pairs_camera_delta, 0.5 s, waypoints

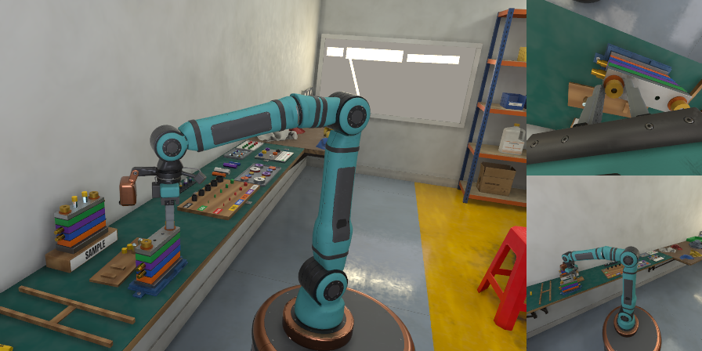R -260 127 1130, -6 94 32, 26 33 -91, 32. Base. Camera 1442, 6 -94 -32

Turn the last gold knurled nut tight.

position x=+0 y=+0 z=+0 rotation rx=+4.1 ry=-65.2 rz=-22.0 | base forward=+0 left=+0 turn_left=+0.0
